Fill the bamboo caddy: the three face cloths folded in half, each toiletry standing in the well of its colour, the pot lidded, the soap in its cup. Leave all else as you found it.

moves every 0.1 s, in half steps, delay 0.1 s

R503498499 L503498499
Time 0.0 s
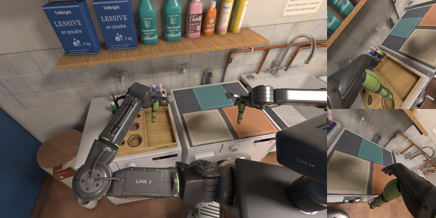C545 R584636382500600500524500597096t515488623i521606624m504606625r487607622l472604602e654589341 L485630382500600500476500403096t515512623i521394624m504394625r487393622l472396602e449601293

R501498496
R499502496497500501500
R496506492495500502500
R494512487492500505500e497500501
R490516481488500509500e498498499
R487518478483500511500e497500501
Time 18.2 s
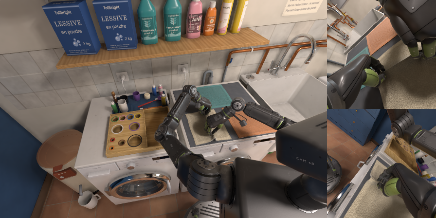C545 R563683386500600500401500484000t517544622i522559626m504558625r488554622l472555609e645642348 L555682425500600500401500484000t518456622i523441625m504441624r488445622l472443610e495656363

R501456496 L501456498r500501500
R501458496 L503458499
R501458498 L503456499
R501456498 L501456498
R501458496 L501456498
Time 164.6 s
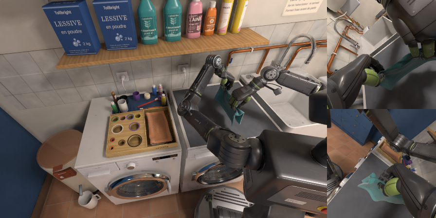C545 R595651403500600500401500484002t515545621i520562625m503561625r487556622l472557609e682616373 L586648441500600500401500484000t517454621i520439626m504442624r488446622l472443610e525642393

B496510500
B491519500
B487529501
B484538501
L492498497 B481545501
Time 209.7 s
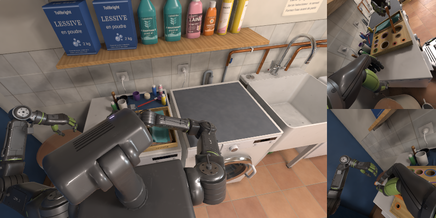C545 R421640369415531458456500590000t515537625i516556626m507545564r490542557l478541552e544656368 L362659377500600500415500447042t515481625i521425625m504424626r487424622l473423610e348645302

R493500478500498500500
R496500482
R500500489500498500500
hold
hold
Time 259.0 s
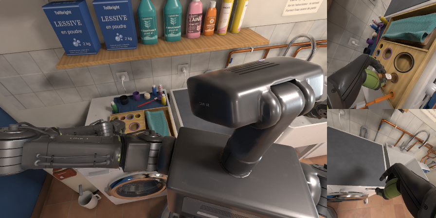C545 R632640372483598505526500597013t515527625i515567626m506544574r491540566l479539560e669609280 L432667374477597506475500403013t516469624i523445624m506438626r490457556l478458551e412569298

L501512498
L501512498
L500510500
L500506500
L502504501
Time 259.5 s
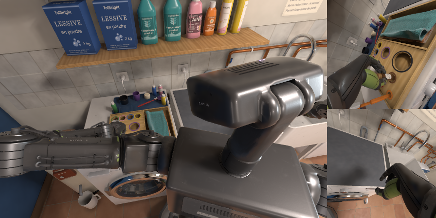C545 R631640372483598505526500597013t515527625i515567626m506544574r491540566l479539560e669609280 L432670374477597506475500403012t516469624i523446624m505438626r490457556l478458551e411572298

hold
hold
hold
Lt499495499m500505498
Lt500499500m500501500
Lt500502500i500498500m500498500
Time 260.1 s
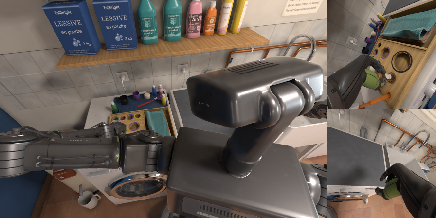C545 R631640372483598505526500597013t515527625i515567626m506544574r491540566l479539560e669609280 L432670374477597506475500403013t516470625i523446623m505438626r490457556l478458551e411573298

Lt500504500i500495500m500496500
Lt500510499i501486501m500490499r500501502l500501501
Lt500514499i501481501m500485499r500503503l501503503
Lt500510500i500483502m501489500r500502506l501502505
Li500490501m501495500r500501504
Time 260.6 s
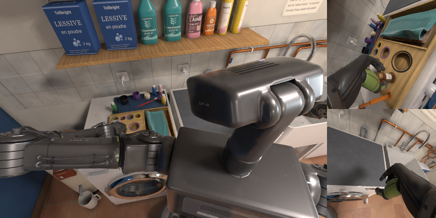C545 R631640372483598505526500597013t515527625i515567626m506544574r491540566l479539560e669609280 L432670374477597506475500403043t516483624i524428625m506423625r490460559l479461554e411573298

Lt499500500l500500502
Li500498500r500500502l500500502
Li500499500r500500502
Lr500500502
Lr500500502l500500502
Lr500500502
Lr500500502
L501496498l501500501
L501488498r500500501
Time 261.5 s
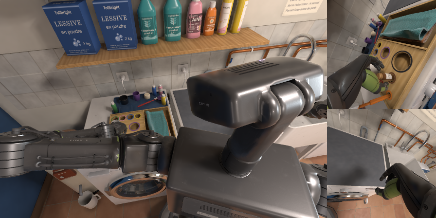C545 R631640372483598505526500597013t515527625i515567626m506544574r491540566l479539560e669609280 L432670374477597506475500403046t515483624i524423625m506423625r490460565l478461559e411572298

L500478500i500501500m500501500
L500472500
L503466503501500498500t500501500i500499500m500499500
L510460508499498497500
L517462519499494496500t500504500i500495500m500496500
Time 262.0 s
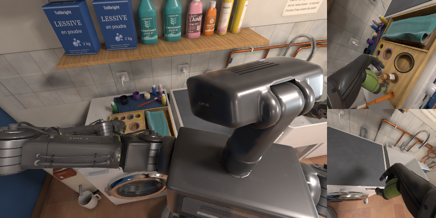C545 R631640372483599505526500597013t515527625i515567626m506544574r491540566l479539560e669609280 L432663374478597506475501403046t515484624i524423625m506423625r490460566l479461559e414564298

L523470532498492495500i500496500
L520482544498488495500t500505500i500495500m500495500
L517492553500484494500
L512498562500482494500t500505500i500495500m500495500
L507500568500482494500
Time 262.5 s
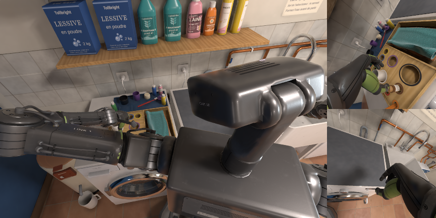C545 R632640373483598505526500597013t515527625i515567626m506544574r491540566l479539560e669609280 L438658385482598503486500401057t515489624i524417625m506417625r490460566l479461559e413565310

L506500572500482494500t500505500i500495500m500495500
L503500573500482494500
L500500572500482494500t501505500i500496500m500495500
L494498570502482494500i500497500m500497500
L490500569502480494500t500504500i500497500m500497500
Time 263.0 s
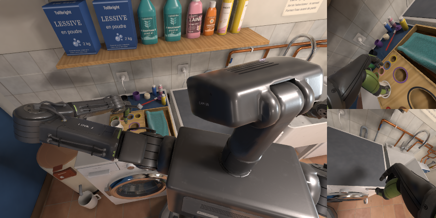C545 R631640373483599505526500597013t515527625i515567626m506544574r491540566l479539560e669609280 L439658403488599499501500400068t515494624i524411625m506411625r490460566l479461559e409575322

L489502566501480496500i500498500m500498500
L486504563501478496500t500503500i500497500m500497500
L482504562503478497500
L481504563503478497500t500503500i500497500m500497500
L480506563503478497500
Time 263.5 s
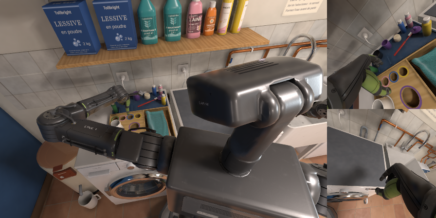C545 R631640373483599505526500597013t515527625i515567626m506544574r491540566l479539560e669609280 L435659424494600499523500403078t515499624i524407625m507407625r490460566l479461559e408598336

L478510562503478497500t500503500i500498500m500498500
L478510562503478497500
L478510560503478497500t500502500i500497500m500498500
L477510558503478497500i500498500m500498500
L476510560503480499500t500502500i500498500m500498500
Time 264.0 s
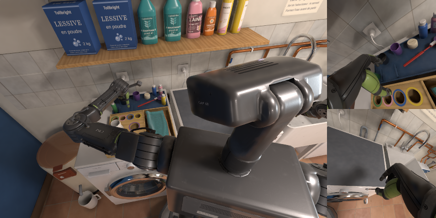C545 R631640373483599505526500597013t515527625i515567626m506544574r491540566l479539560e669609280 L429663442499600499544500410085t515503624i524403625m507404625r490460566l479461559e415617349

L474510561503484499500
L471512562502486501500
L466512564501488503500
L466514560501490503500
L468514548503492503500
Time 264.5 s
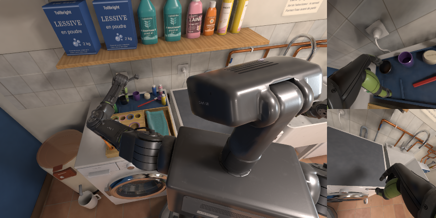C545 R631640373483599505526500597013t515527625i515567626m506544574r491540566l479539560e669609280 L421667459501600499557499418088t515505624i524402625m507402625r490460566l479461559e430624365

L478518532503494503500
L486522516501496503500
L491526507
L495528502504498501500
L497528501
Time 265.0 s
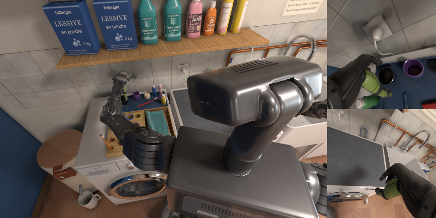C545 R631640373483599505526500597013t515527625i515567626m506544574r491540566l479539560e669609280 L416675466500600499560499420088t515505624i524402625m507402625r490460566l479461559e436626370

L500524500
L501514498
hold
hold
hold
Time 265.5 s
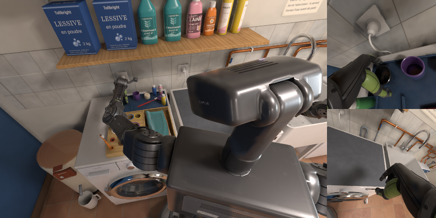C545 R631640373483599505526500597013t515527625i515567626m506544574r491540566l479539560e669609280 L416680466500600500561500420088t515505624i524402625m507402625r490460566l479461559e437628370

hold
hold
hold
L501496496
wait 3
L501498498t500494500i500505500m500505500
L501500498t500488500i500511500m500511500
Lt500487500i500511500m500512500
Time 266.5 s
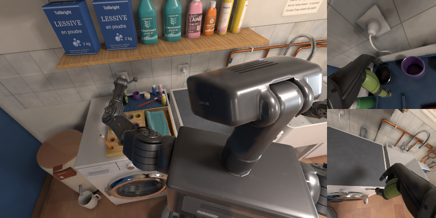C545 R631640373483599505526500597013t515527625i515567626m506544574r491540566l479539560e669609280 L416680466500600500561500421082t515502624i524405626m507405625r490460566l479461559e437628370

Lt500489500i500511500m500511500
Lt500496500i500501500m500502500
Lt500491500i499502500m500503499r500500498l500500498
Lt501484499i499504500m500506499r500500497
Lt501483499i499507500m500508499l501500497
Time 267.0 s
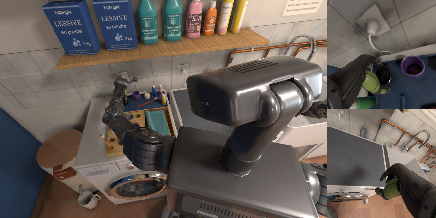C545 R631640373483599505526500597013t515527625i515567626m506544574r491540566l479539560e669609280 L416680466500600500561500420063t515491624i524414626m507413625r490460565l479461558e437628370

Lt501482499i500509500m500511499r500500497
Li500510500r500500497l501499497
hold
Lt500482498r500500497l500500498
L501496498l500500498
L501488498r500499497l500500498
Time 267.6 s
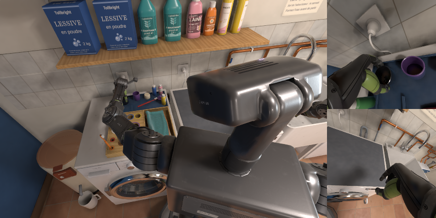C545 R631640373483599505526500597013t515527625i515567626m506544574r491540566l479539560e669609280 L416680466500600500561500421061t515490625i524415626m507414625r490460560l479460554e437628370

L499480496
L499470496500500500500
L503466492t501482498i499508499r499499498l500499499
L507464486500506500500
L513468477500510500500
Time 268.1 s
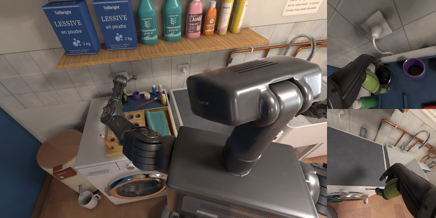C545 R631640373483599505526500597013t515527625i515567626m506544574r491540566l479539560e669609280 L416674465500600500560500420061t515490625i524415626m507414625r490458557l479460552e434626368

L524470462500512500500
L534472446501514498500r500499499l500499499
L537480439499516497500
L537488439499518497500
L536492441501518498500e456470450
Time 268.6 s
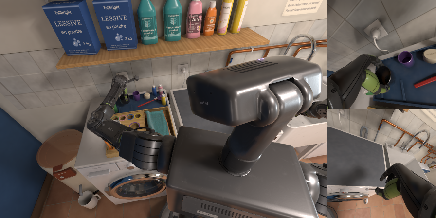C545 R631640373483599505526500597013t515527625i515567626m506544574r491540566l479539560e669609280 L424667453500600500548500413061t515490624i524415625m507414625r490458556l478458551e421623355

L536492443501518498500e459462453
L534494440498520499500e465458456
L533494438498520499500
L529494438499518497500
L527496437499518497500
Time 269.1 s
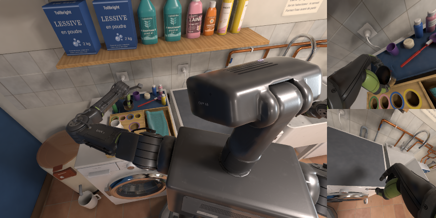C545 R631640373483599505526500597013t515527625i515567626m506544574r491540566l479539560e669609280 L434666437499600500532500405061t515490624i524415625m507414625r490457556l478458551e411610342

L523496436501520498500
L521498435501520498500
L519498435499520497500
L519498435498520499500
L519496435500522500500e503434469
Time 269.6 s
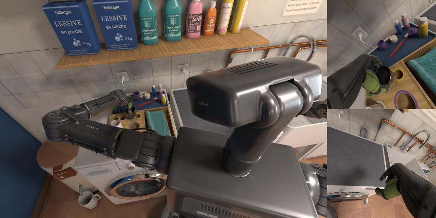C545 R631640373483599505526500597013t515527625i515567626m506544574r491540566l479539560e669610280 L440667420500600500513500401061t515490624i524415625m507414625r490457556l478458551e408588333

L517498434501522498500e505442468
L515498433501520498500
L515500433500520500500
L515502433498522499500
L514502433498522499500
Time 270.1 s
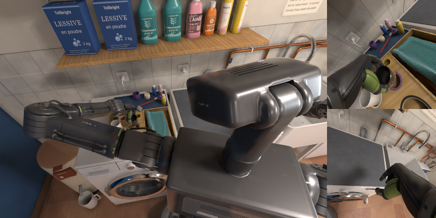C545 R631640373483599505526500597013t515527625i515567626m506544574r491540566l479539560e669610280 L444667402500600500493500400061t515490624i524415625m507414625r490457556l478458551e410574324

L513504435500522500500
L512506436500520500500
L510508442498518499500
L509508450498516499500
L509508458500512500500
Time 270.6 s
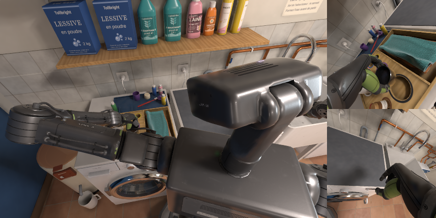C545 R631640373483598505526500597013t515527625i515567626m506544574r491540566l479539560e669610280 L447669385500600500474500403061t515490624i524415625m507414625r490457556l478458551e411570316

L506506466500508500500
L505506474500506500500
L502504482500504500500
L502502490
hold
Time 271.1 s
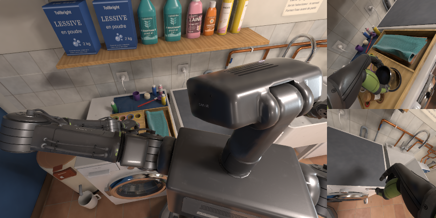C545 R631640372483598505526500597013t515527625i515567626m506544574r491540566l479539560e669610280 L448672378500600500468500405061t515490624i524415625m507414625r490457556l478458551e410571311

L503498499
hold
hold
L501498498
L502498494501500503500
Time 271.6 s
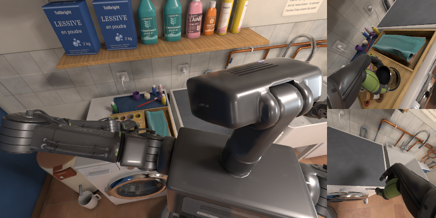C545 R631640373483599505526500597013t515527625i515567626m506544574r491540566l479539560e669610280 L448672378500600500468500405061t515490624i524415625m507414625r490457556l478458551e410571311

L505498493502500505500
L505498493504500506500
L504500495504500506500
L503502497
L503506499
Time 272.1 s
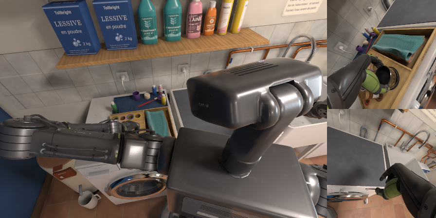C545 R631640372483598505526500597013t515527625i515567626m506544574r491540566l479539560e669610280 L449672376496600503468501405061t515490624i524415625m507414625r490457556l478458551e409574308

L500510500
L500510500
L501506498
L501502498
hold
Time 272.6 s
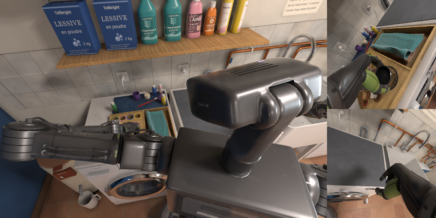C545 R631640373483599505526500597013t515527625i515567626m506544574r491540566l479539560e669610280 L449675376496600503468501405061t515490624i524415625m507414625r490457556l478458551e408576309

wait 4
L500498500
hold
L502498501
hold
hold
L500504500
L500510500502502501500
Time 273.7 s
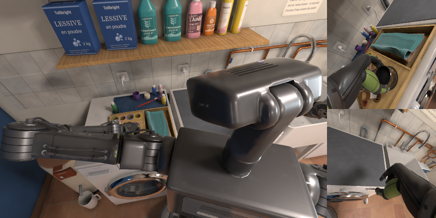C545 R631640373483599505526500597013t515527625i515567626m506544574r491540566l479539560e669610280 L449675376496600503468501405061t515490624i524415625m507414625r490457556l478458551e408577309

L500512500
L501512498
L501510498
L500508500
L500506500
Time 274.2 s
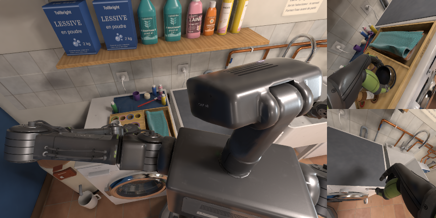C545 R631640373483599505526500597013t515527625i515567626m506544574r491540566l479539560e669610280 L449679376496600504467502405061t515490624i524415625m507414625r490457556l478458551e407581310

L501504498
hold
hold
hold
L500500500t501486499i499506500m499508499
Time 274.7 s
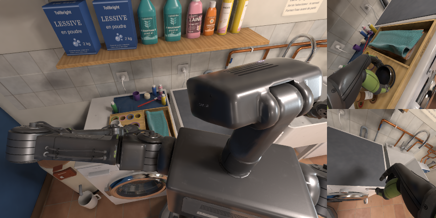C545 R631640373483599505526500597013t515527625i515567626m506544574r491540566l479539560e669610280 L449680376496600504467502405061t515490624i524415625m507414625r490457556l478458551e407581310

Lt500495500i500502500m500503500
Lt500501500i500499500m500499500
Lt500503500i500497500m501497500
Lt500505500i500495500m500495500
Lt500510500i500491500m500491500r500500503l500501504
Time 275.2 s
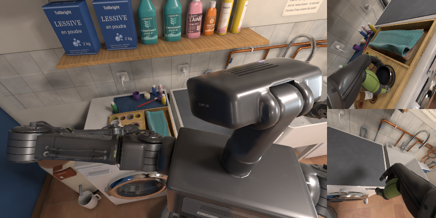C545 R631640373483598505526500597013t515527625i515567626m506544574r491540566l479539560e669610280 L449680376496600503467502405067t515493625i524412625m507411626r490457556l478458551e407581310

Lt500507500i500494500m500494500r500501503l500501503
Lm500498500r500502507l501502506
Lr500501504l500500503
Lr500500504l500499503
Lr500500502l500500502
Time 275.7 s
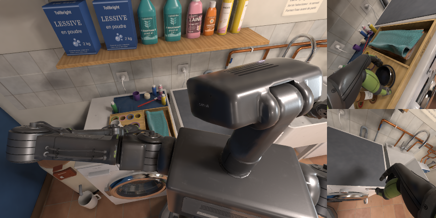C545 R631640372483598505526500597013t515527625i515567626m506544574r491540566l479539560e669610280 L449680376496600504468502405079t515500625i524406625m507406626r490459562l478459556e407581310

Lr500500502
Lr500500502
Lr500500502l501500501
L501488498l501500501
L501478498r500501501
L502470501500498500500l500501501
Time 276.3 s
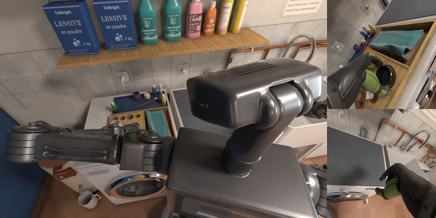C545 R631640373483599505526500597013t515527625i515567626m506544574r491540566l479539560e669610280 L449678376496600504467502405079t515500625i524406625m507406626r490459566l479460559e407579309

L500466506498496499500
L500462523498494499500
L501464545496490499500t500499500i500501500
L500474564497488497500
L498484571499486497500
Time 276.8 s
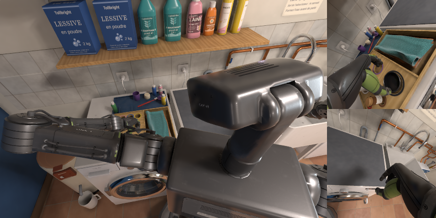C545 R632640372483599505526500597013t515527625i515567626m506544574r491540566l479539560e669610280 L450669385497600501474500403078t515500625i524406625m507406626r490460566l478461560e410573316

L493490574501486498500
L490494575501486498500i500501500
L489494577501486498500t500495500i500503500m500502499r500500499l500500499
L487494576501486498500t500501500i500501500m500499500r500499500l501500500
L487496576501488498500t500496500i500503500m500502499
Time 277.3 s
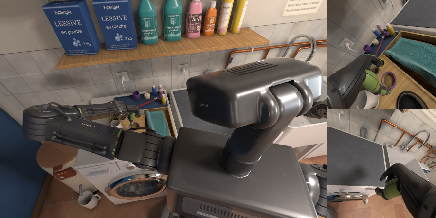C545 R631640373483599505526500597013t515527625i515567626m506544574r491540566l479539560e669610280 L447667407499600500487500401074t515497625i524409625m507407625r490460565l479461559e408581328

L489496579500488500500t500501500i500499500m500501500r500500501
L489498579500486500500
L489498579503486499500i500499500
L491498578502488501500
L492496576502488501500i500501500m500501500
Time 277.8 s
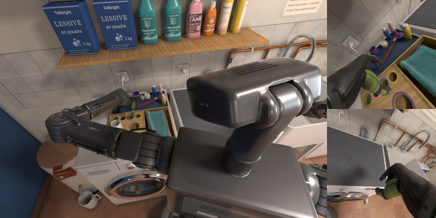C545 R631640373483599505526500597013t515527625i515567626m506544574r491540566l479539560e669610280 L445667427500600500498500400075t515498625i524408625m507408625r490460566l479461560e408598336

L494496576502486501500
L493496578501486503500
L493498578501488503500
L494496576501488503500i500501500
L493496574501488503500t500499500
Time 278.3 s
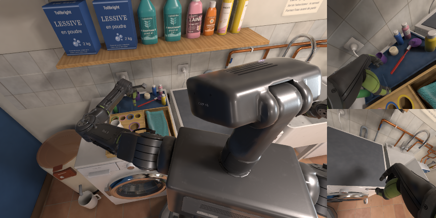C545 R631640373483599505526500597013t515527625i515567626m506544574r491540566l479539560e669610280 L442667451501600499512499401074t515498625i524409625m507409625r490460566l479461560e421623355

L490496575503488503500
L489498577503490503500
L487502576503492503500
L488512564
L490522545503496503500
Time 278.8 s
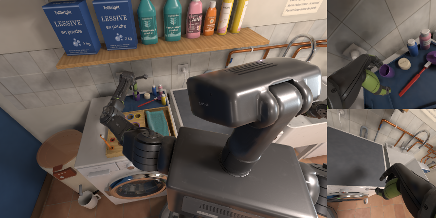C545 R632640373483599505526500597013t515527625i515567626m506544574r491540566l479539560e669610280 L439669471501600499520499402073t515497625i524410625m507409625r490460566l479461560e438626372

L492530523
L495532507
L496530501502500501500
L498524499
L501512498
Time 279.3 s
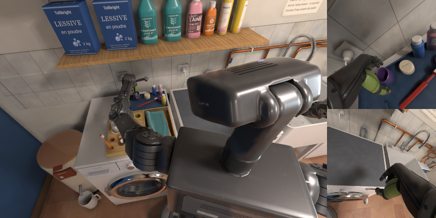C545 R631640373483599505526500597013t515527625i515567626m506544574r491540566l479539560e669610280 L438678474501600500521499402073t515497625i524410625m507409625r490460566l479461560e444628375

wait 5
L499496497
hold
hold
hold
Lt500496500i500505500m500505500
hold
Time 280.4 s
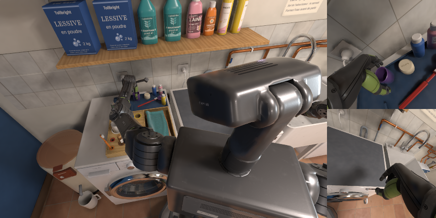C545 R632640373483599505526500597013t515527625i515567626m506544574r491540566l479539560e669610280 L438679474500600500521500402073t515497625i524410625m507409625r490460566l479461560e443628375

Lt500496500i500505500m500505500
Lt500499500i500501500m499500500
Lt500496500i500503500m500502500r500500499l500500499
Lt500498500i500501500l499500500
Lt500495500i500504500m500504500l500500499
Lt500499500i500499500m500501500l500500501
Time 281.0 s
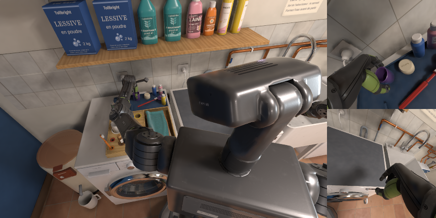C545 R631640373483598505526500597013t515527625i515567626m506544574r491540566l479539560e669610280 L438679474500600500521500402060t515491625i524417625m506416625r490460566l478461559e443628375

Lt500490500i500505500m500511500r500500501
Lt500491500i500505500m500505500
Lt500496500m500505500
Lt500502500i500505500m500498500
Lt500500499i500501500m500501500
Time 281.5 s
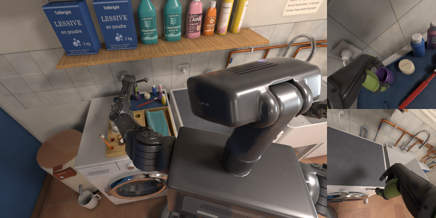C545 R632640373483599505526500597013t515527625i515567626m506544574r491540566l479539560e669610280 L438679474500600500521500402048t515484625i524422625m506421625r490460566l479461560e443628375

Lt500493499i500503500m500504499r500500499l500500499
Lt501486498i499505499m500507498r500500497l501500497
Lt501482497i499508499m500509498
Lr500500497
Lt501483497i499509499m500510498r500500497l501500497
Lr500500497
